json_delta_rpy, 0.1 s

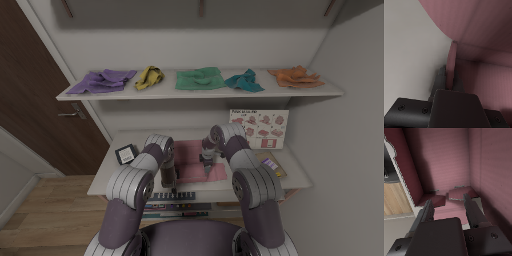R 490 -98 75, 1 0 -100, 100 7 1, 62. L 488 115 29, 67 3 -74, 4 -100 0, 14. Base. Camera 21 -2 865, 72 -1 -70, -1 -100 0

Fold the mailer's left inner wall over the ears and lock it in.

{"right": {"position": {"x": -0.4, "y": -0.4, "z": 2.3}}, "left": {"position": {"x": 0.0, "y": -0.1, "z": 0.8}, "rotation": {"roll": 0.2, "pitch": 0.0, "yaw": 0.1}, "grip": 0.11}}
